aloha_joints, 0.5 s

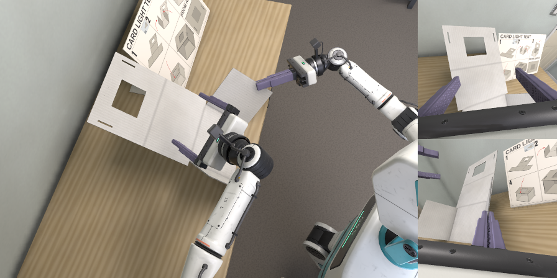R joints 16 42 2 78 -60 64 -47, 578 -306 124, 60 80 -9, 65 -55 -52, 2. L joints 101 20 -84 102 46 -78 -80, 614 -13 310, 84 -18 -51, 3 -93 38, 128. Torso joints 316. Base. Camera 277 310 1223, 27 -31 -91, -81 -59 -4
[1.763, 0.342, -1.466, 1.774, 0.797, -1.360, -1.399, 1.00, 0.272, 0.732, 0.036, 1.358, -1.047, 1.119, -0.821, 0.02, 0.316, 0.000, 0.000, 0.000]

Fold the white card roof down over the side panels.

[1.944, 0.360, -1.356, 1.530, 1.069, -1.448, -1.611, 1.00, 0.165, 0.569, 0.246, 1.183, -0.845, 1.358, -1.297, 0.00, 0.313, 0.000, 0.000, 0.000]
